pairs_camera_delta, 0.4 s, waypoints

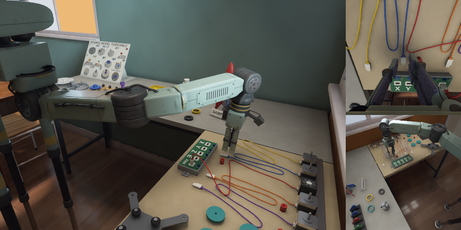R 207 109 815, -8 88 46, -47 38 -80, 24. Base. Camera 502, 1 -90 -43

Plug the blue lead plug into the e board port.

position x=+1 y=+31 z=+15 rotation rx=-0.4 ry=-1.2 rz=-0.4 | base forward=+0 left=+0 turn_left=+0.0
